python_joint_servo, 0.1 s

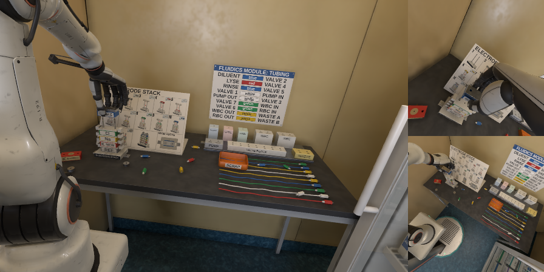R joints -17 -5 114 -30 38 20, 602 146 212, 7 1 -100, 100 0 7, 34, tips 23 46 178, 31 102 181, 5 102 182, -17 116 173, -39 118 155. Torso joints 463. Base. Camera -233 -302 500, 92 4 -39, 8 -99 9
arm.servo_j([-0.300, -0.088, 1.986, -0.516, 0.667, 0.355])
arm.gripper.move(0.034)
arm.move_thumb(0.023, 0.046, 0.178)
arm.move_index(0.031, 0.102, 0.181)
arm.move_middle(0.005, 0.102, 0.182)
arm.move_ring(-0.017, 0.116, 0.173)
arm.move_little(-0.039, 0.118, 0.155)
torso.move(0.463)
base.move(0.000, 0.000, 0.000)

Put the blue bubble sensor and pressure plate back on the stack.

arm.servo_j([-0.307, -0.085, 1.986, -0.535, 0.672, 0.379])
arm.gripper.move(0.019)
arm.move_thumb(0.023, 0.068, 0.172)
arm.move_index(0.030, 0.091, 0.180)
arm.move_middle(0.006, 0.092, 0.179)
